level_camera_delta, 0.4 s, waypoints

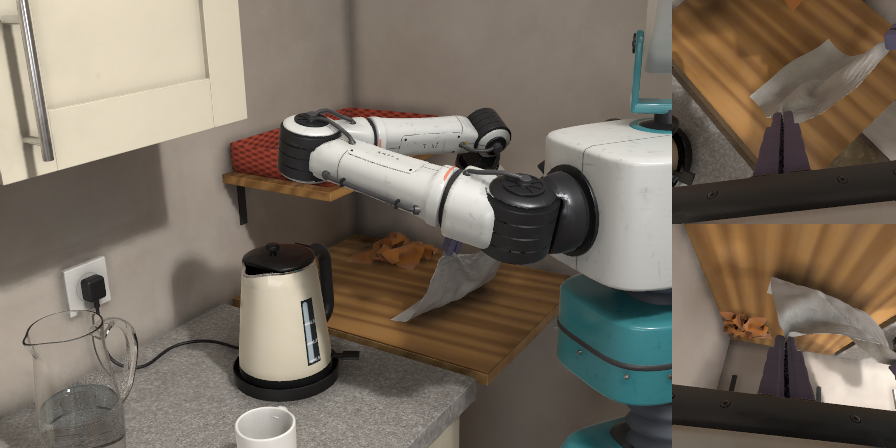R 316 498 1445, -63 67 39, -53 0 -85, 2. L 188 499 1305, -14 89 43, 95 -1 32, 2. Base. Camera 672, -1 33 95, 100 4 0

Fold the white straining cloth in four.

R507448498506504509502 L511447493496493499502 B500500500
